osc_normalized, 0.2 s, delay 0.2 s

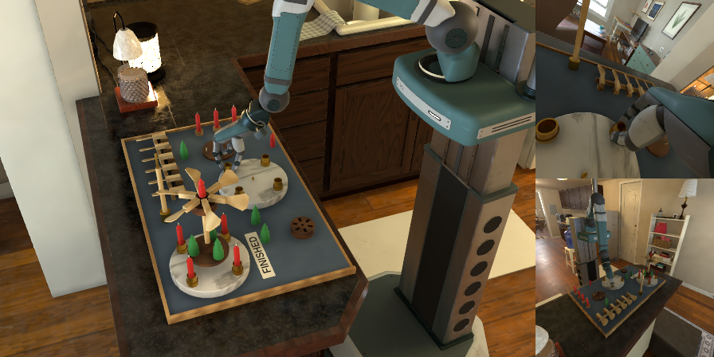R 536 -222 974, 12 12 -99, 77 -64 2, 10, tips 17 28 124, 16 63 125, 7 45 62. Base. Camera 955 994 2008, -31 -70 -65, -91 41 -1

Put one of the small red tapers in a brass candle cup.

[0.000, -0.005, 0.037, 0.000, 0.000, 0.000, 0.65, -0.010, 0.009, 0.000, -0.006, -0.003, 0.000, -0.006, 0.000, 0.034, 0.000, 0.000, 0.000]
